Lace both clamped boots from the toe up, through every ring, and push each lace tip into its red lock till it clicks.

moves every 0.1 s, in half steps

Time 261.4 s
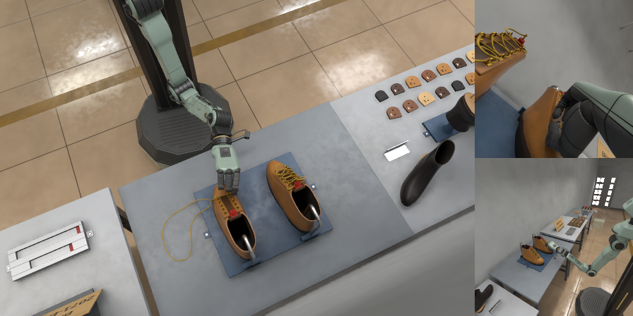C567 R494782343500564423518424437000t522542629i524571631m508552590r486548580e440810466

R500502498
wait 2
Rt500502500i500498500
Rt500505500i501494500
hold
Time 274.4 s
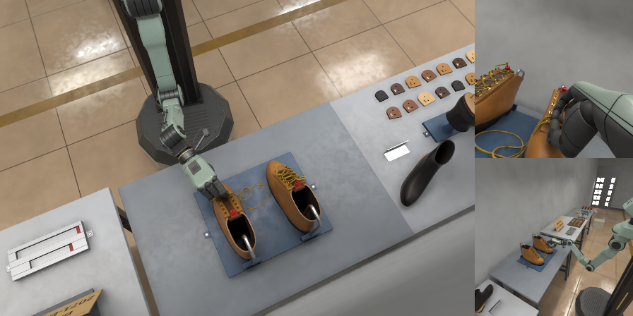C567 R488780342556570456525435429000t522548629i526563631m508554576r486552567e429808457

R491502493498500500500
R489502493498504504500
R487502493497510508500
R485502493495514512500
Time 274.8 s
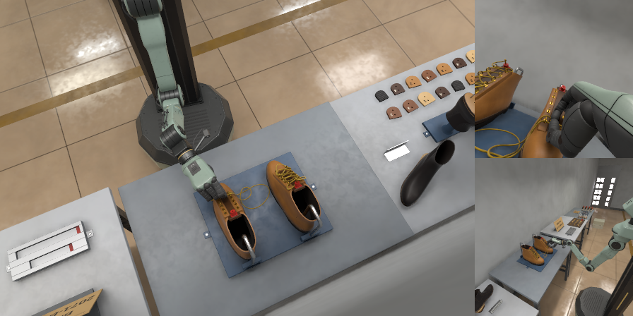C567 R487781341552571453525434429000t523547629i525563631m509554576r486552567e429808457

R485502493495516514500
R485500493497514514500
R486500495497512512500
R488498497
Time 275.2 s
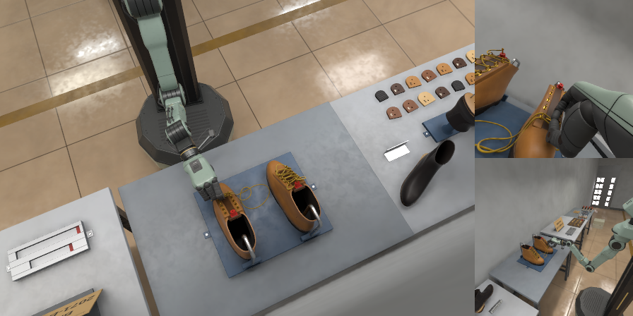C567 R485781340541574447524435428000t523547629i525563631m509554576r486552567e431809458

R492498497498504502500
hold
hold
R496500498
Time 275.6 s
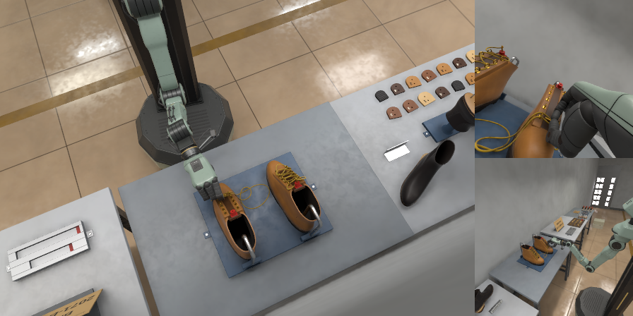C567 R484781339538574445524434429000t523547629i525563631m509554576r486552567e431809458

R500500502
R501496506
R501490510
R501484512
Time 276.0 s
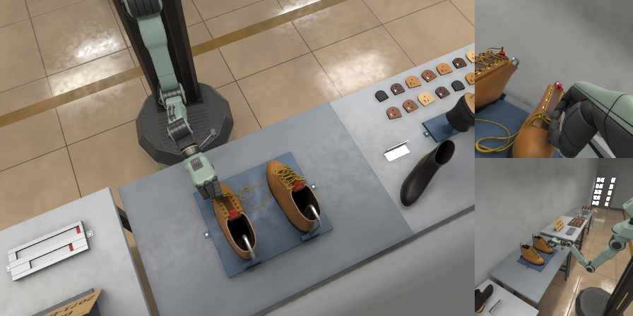C567 R484780340538574445524434428000t523547629i525563631m509554576r486552567e431809458

R503478514
R505474516
R505476516
R503484510
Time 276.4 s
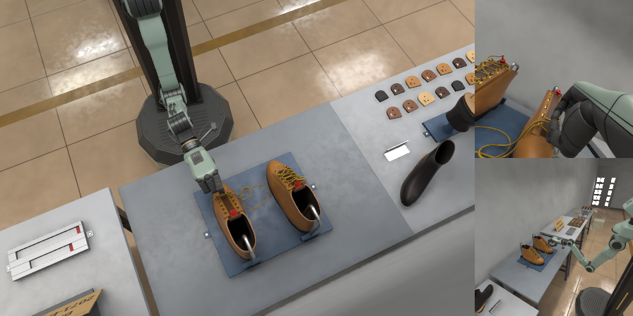C567 R485776343538574445524434428000t523547629i525563631m509554576r486552567e432809458

hold
hold
hold
R515496511508498503500
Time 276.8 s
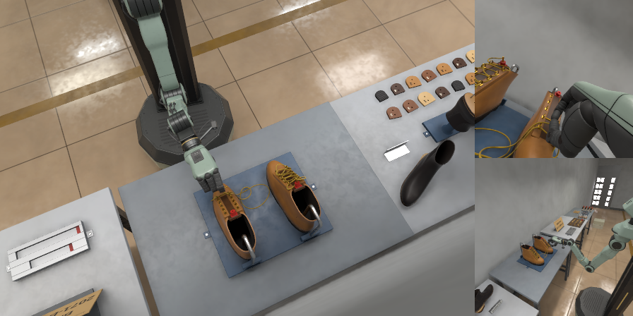C567 R485774344538574445524434428000t523547629i525563631m509554576r486552567e432808458

R532494521516496505500
R545492530523496508500
R548496540527496510500
R532512549531496509500
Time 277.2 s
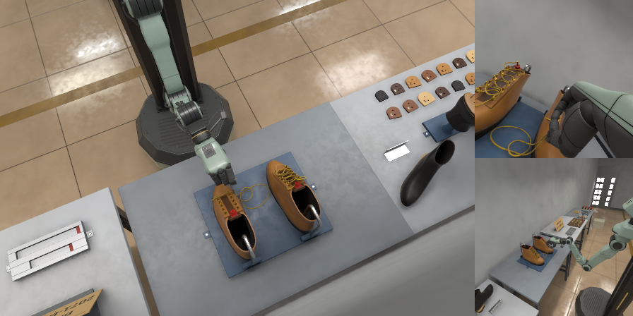C567 R494774351535584459529448420000t523547629i525563631m509554576r486552567e438805452

R511532555533494511500
R493546557531494511500
R485552557529494510500
R485554556529496510500
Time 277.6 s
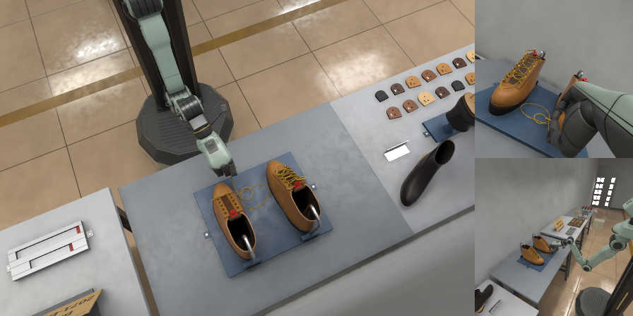C567 R493785367529594483536473411000t523547629i525563631m509554576r486552567e439805452

R488552551527496510500
R493548541523496508500
R501544530521496506500
R506540524516496505500
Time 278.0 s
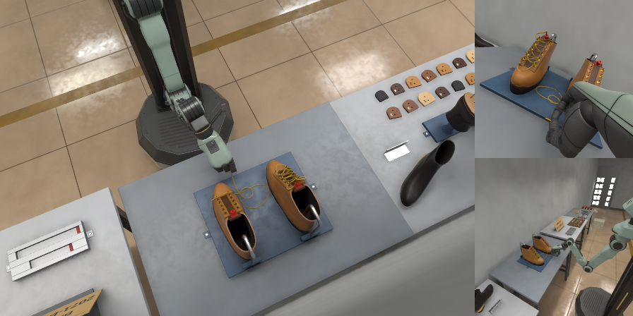C567 R492796376524597499539490409000t523547629i525563631m509554576r486552567e438807455

R510538521514498505500
R512536519512498505500
R511534515510498503500
R511526511508498501500
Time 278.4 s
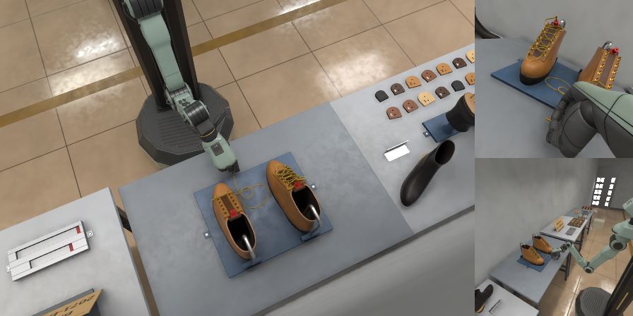C567 R495804380521597508541499409000t523547629i525563631m509554576r486552567e438807457

R509516507
R506514503
R506514503
R506512503
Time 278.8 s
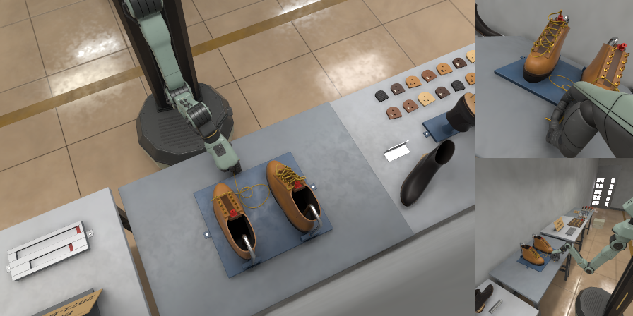C567 R496807381521597509541500409000t523547629i525563631m509554576r486552567e438808459

R504510502
hold
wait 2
Rt500504498i501497498
R502500500t500501500i500499500
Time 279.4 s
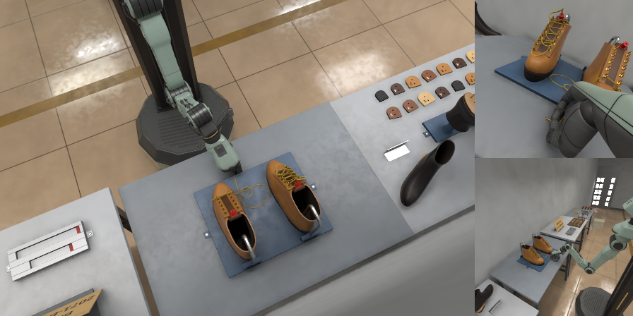C567 R497808381521597509541500409000t523547629i525563631m509554576r486552567e438808460

Rt500499500i500501500
hold
Rt500498500i500502500
Rt500498500i500503500m500500501r500499501
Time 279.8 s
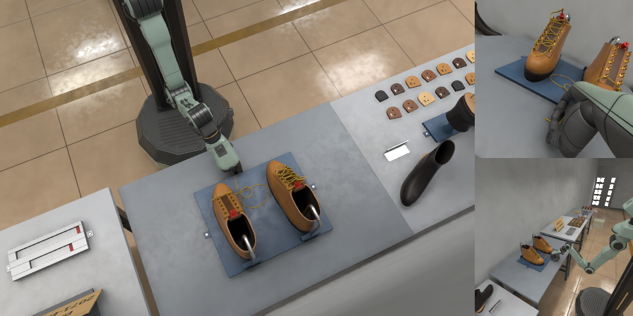C567 R497808381521597509541500409000t523546629i525564631m509554576r486552567e438808460

Rt500495500i499506500m500499506r500498506
Rt500495500i499506500m500498509r500497508
Rm500498509r500497508
Rm499500507r500499506
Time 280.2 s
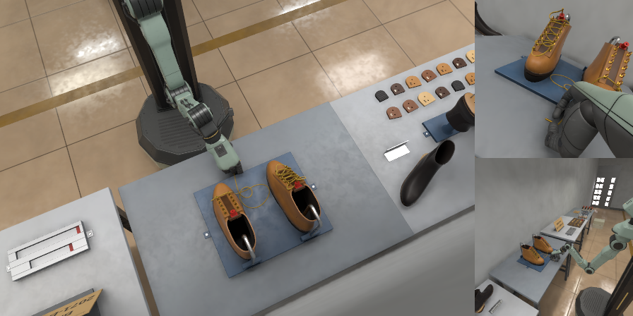C567 R497808381521597509541500409001t523541629i524571631m509552585r487549575e438808460

Rm499500503r500500504
Rm500501502r500500503
R498496500i500500499m500501502
R498490500
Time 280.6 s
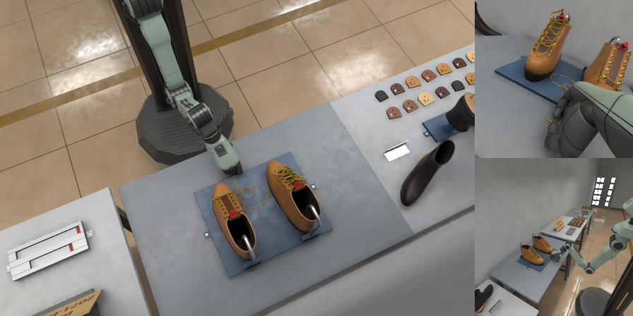C567 R497808381521597509541500409002t522540629i524571631m508552588r487548579e438808460

R498484502499502506500m500500501
R494482503495506512500
R492484503492508519500
R492484505490510523500
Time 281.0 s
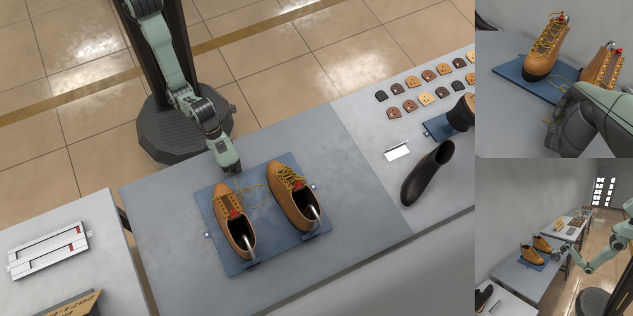C567 R495804382513599505538500407002t522540629i524571630m508552589r487548580e441807459

R490486505490510527500
R490486505490510527500
R494488504492508521500
hold
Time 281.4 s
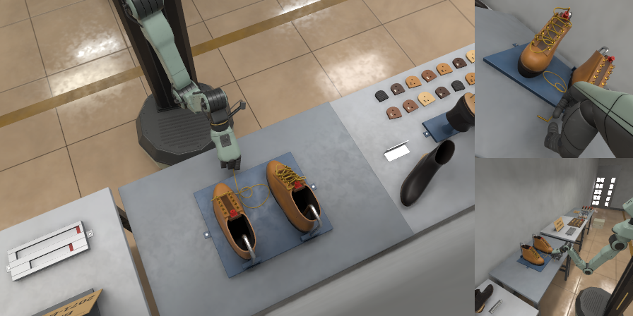C567 R492801382495600497531499405002t522540629i524571630m508552589r487548580e446806459

R498500500
hold
hold
R510508501
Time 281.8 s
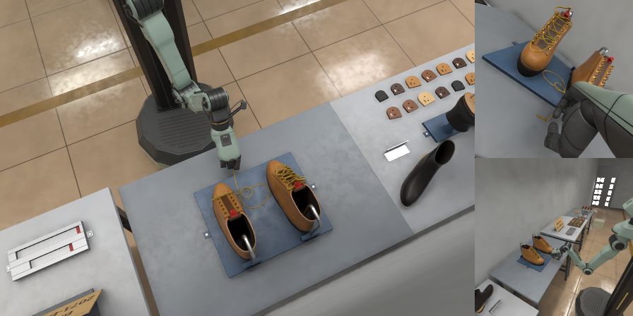C567 R492801382494600497530499405002t522540629i524571630m508552589r487548580e446806459

R520514502500498500500
R524516502500496500500
R524514502500496500500
R522516502
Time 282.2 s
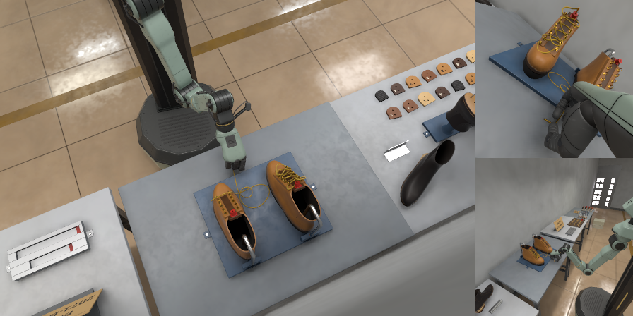C567 R497804383494600497533499405002t522540629i524571630m508552589r487548580e447806460

R518514500500498500500
R510512501
R502512502
R500510500
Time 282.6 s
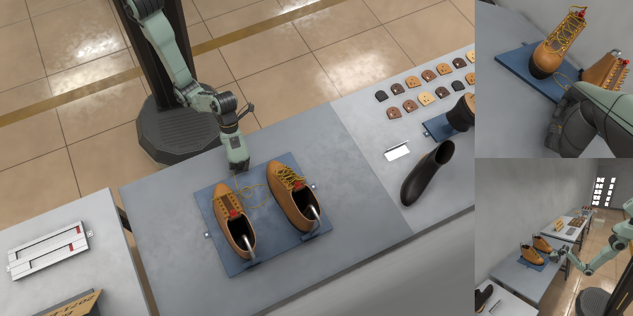C567 R500807383493600497533500406002t522540629i524571630m508552589r487548580e447807461

R500508500
hold
R500504500t500501500
Ri500501501
hold
Rt500502500i500499501
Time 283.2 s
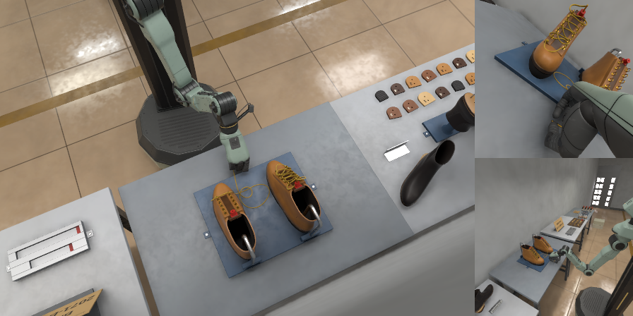C567 R500808383494600497533499406001t523541629i524571630m508552589r487548580e447807462

Rt499505500i500496501
hold
Rt500504500i500496501
Rt500504500i500496501
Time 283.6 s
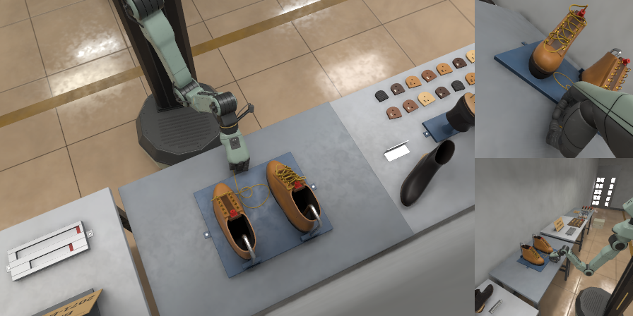C567 R500808383494600497533499406000t522546629i525567630m508552589r487548580e447807461

Rt500504500i500496501
Rt500499499i500500501
Rt501502498i501498499m500500499r500500499
Rt501505497i501496498m500500496r500500497
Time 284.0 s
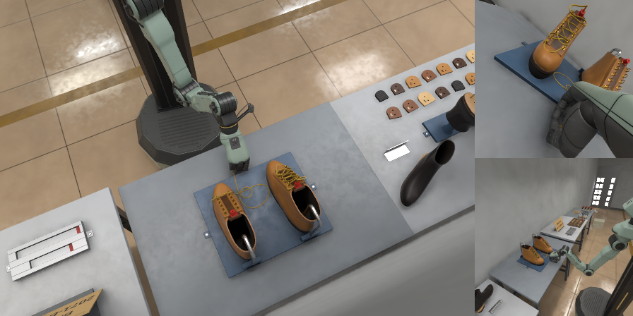C567 R500808383494600497533499406000t522547628i525565630m508552589r487548579e447807461

Rt501507497i501494497r500500496
Rm500500496
R500496500m500500496r500500497
R500488500m500500496r500500497
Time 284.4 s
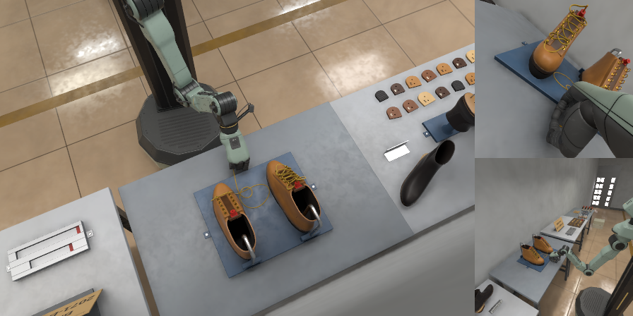C567 R500807383494600497533500406000t522547629i525565630m508553583r487548575e447807461

R500482500m500500496r500500497
R498480500498500498500m500500496r500501497
R498480500496498498500m500500496r500501497
R498478498492498497500
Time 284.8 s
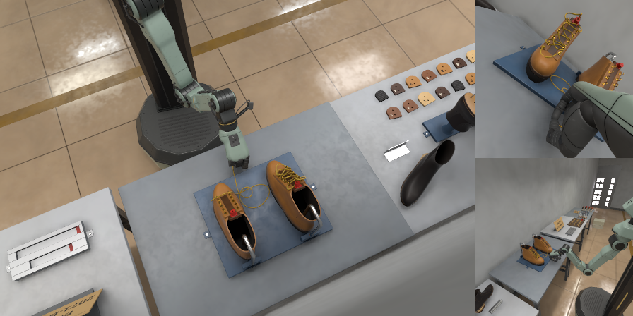C567 R499803383495600495534498406000t522547629i525565630m508553579r487549571e448806460

R498472496485498493500m500501497r500501497
R496466494479498490500
R493462493475496486500
R493464491473496486500r500502499
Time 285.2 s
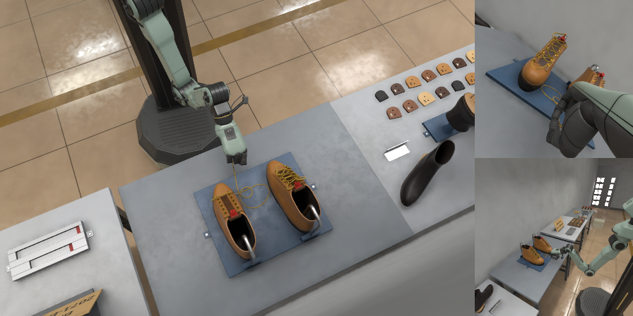C567 R499795381504597478535478409000t522547629i525565630m508554576r487550568e445808463

R493464491471496486500
R493468493473496486500
R496480496483498491500
hold
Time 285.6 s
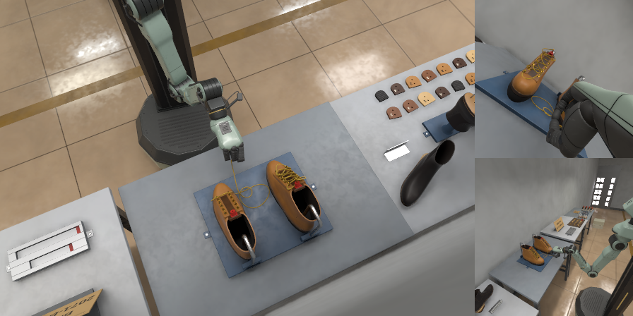C567 R498789379512592463535461414000t522547629i525565630m508554576r487552568e440811469

hold
hold
R500500500
R500498498
R505486490496500498500
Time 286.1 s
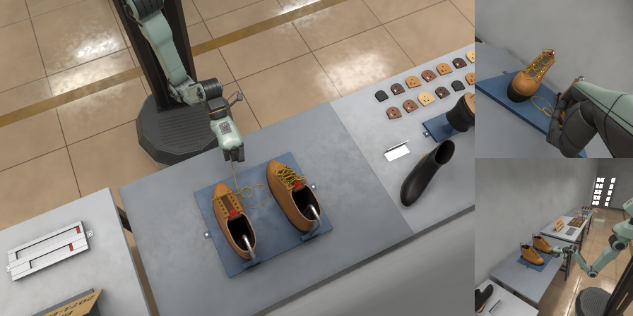C567 R498789378512592463535461414000t522547629i525565630m508554576r487552568e440811469

R510474477492500499500
R513462467490502499500
R515452461488504499500
R518442452484504499500
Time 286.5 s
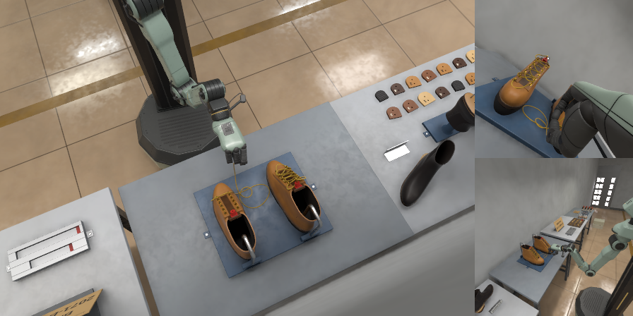C567 R501781371512589456533455417000t522547629i525565630m508554576r487552568e444808463

R521436446482502500500
R523432442482502500500t501508495i501495498
R523432442480504498500
R521436440478504498500
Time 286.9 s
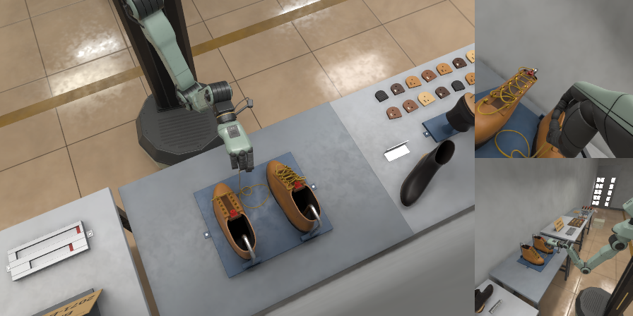C567 R506766358511582444531444423000t522547629i525565630m508554576r487552568e452802454

R517448440476504498500
R502490452472506496500
R485532467470506497500
R468544477476506498500
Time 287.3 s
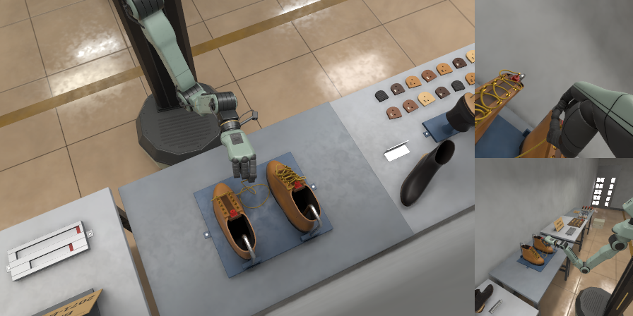C567 R507762346510570429527429434000t522548628i525565631m508554576r487552568e451803454

R456534480482506498500
R452524480488506499500
R454516482492506499500
R458512483
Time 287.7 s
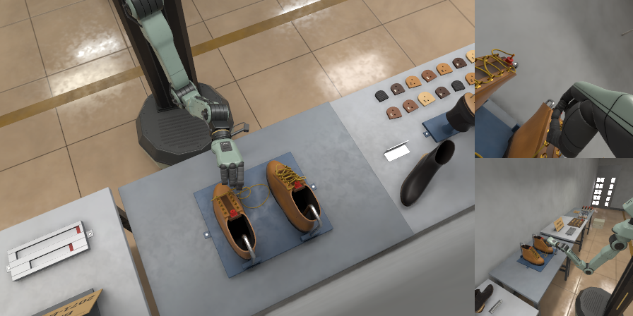C567 R498767342507563422524423440000t522548628i525565631m508554576r487552568e443807460

R465514487
R471514490
R475512492
R488506495
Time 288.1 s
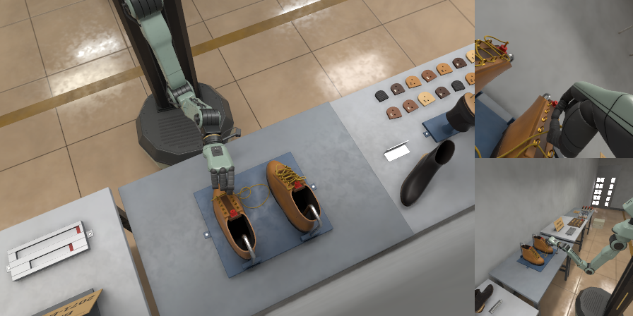C567 R490770339507562422523422441000t522548628i525565631m508554576r487552568e439808461

R496502498
hold
hold
R496508504508492495500t501506497
R495516508515482489500
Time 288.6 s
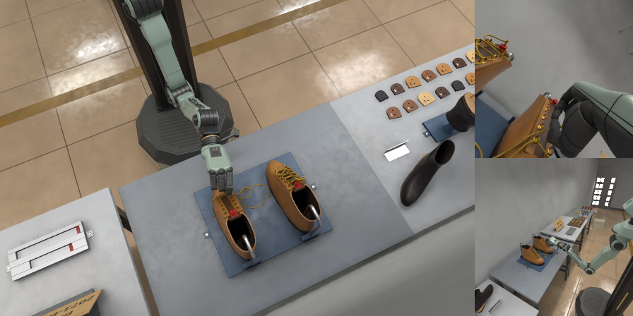C567 R489771339510563423523424440000t522548628i525565631m508554576r487552568e439809461

R493516509519480484500
R493516509519480482500
R493518509519478484500
R493518509519478484500
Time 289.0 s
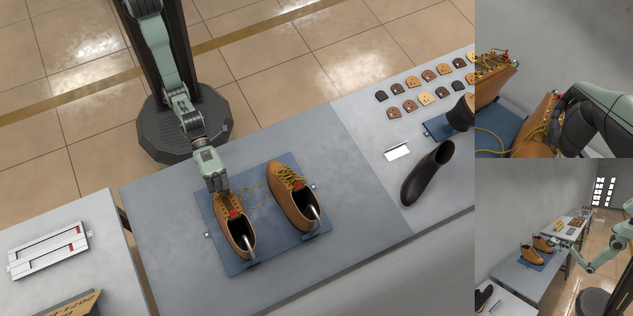C567 R489775342527570434524429434000t522548628i525565631m508554576r487552568e434809460

R495516506517482487500
R494516504513486489500
R496516500507492493500
R498516498
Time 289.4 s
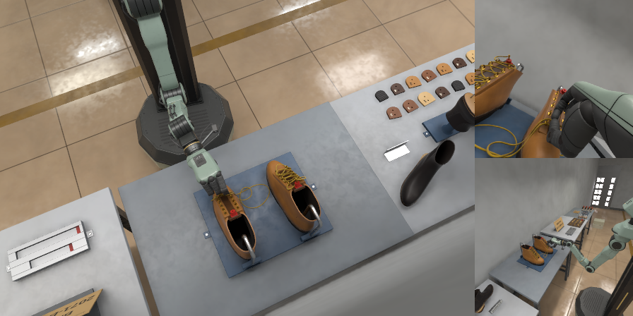C567 R488779343541574447526434429000t522548628i525565631m508554576r487552568e431809459

hold
R500502498
Ri501493496
R500500500
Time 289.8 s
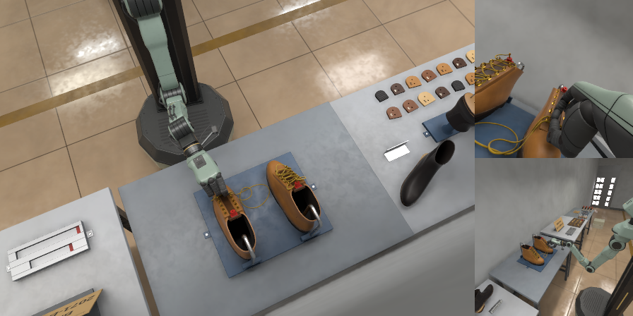C567 R488780343541574447526434429000t522548628i525565631m508554576r487552568e431809459

hold
R498500498500498500500
R496500496500496500500
R496502496
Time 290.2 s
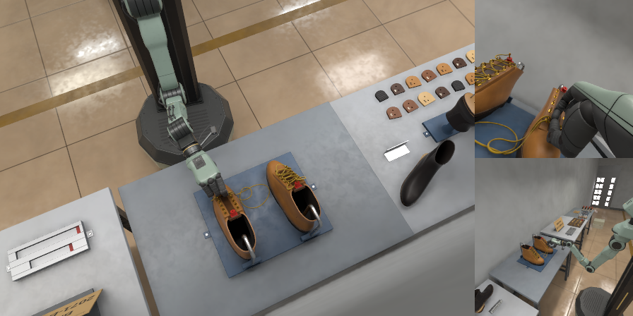C567 R488780343542574447527434430000t522548628i525565631m508554576r487552568e431809459

R496502496
R496502496
R496500496
R496500496
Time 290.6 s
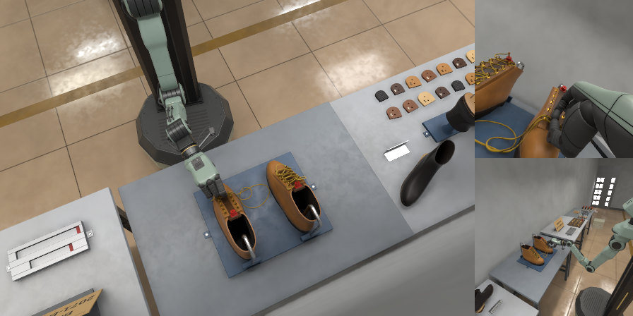C567 R487781342542574448528434430000t522548628i525565631m508554576r487552568e431809458

hold
hold
hold
R498502498498504504500
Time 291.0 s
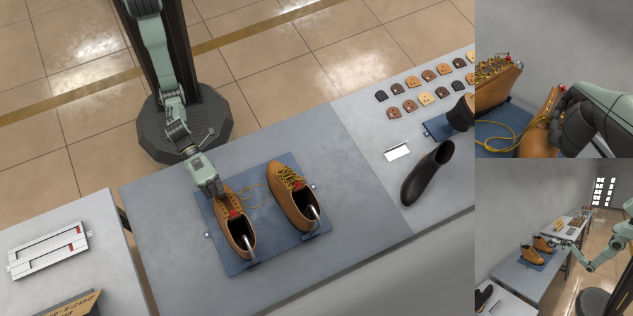C567 R486781341542574447528434430000t522548628i525565631m508554576r487552568e430809458

R496504494497510508500
R493502493495514512500
R493502493495516514500
R494502495495516514500
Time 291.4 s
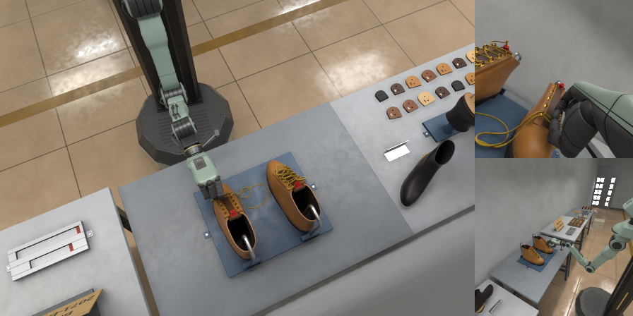C567 R484782340531575442526435429000t522548628i525565631m508554576r487552568e432809459

R494500495495512512500
R496500496497508508500
hold
hold
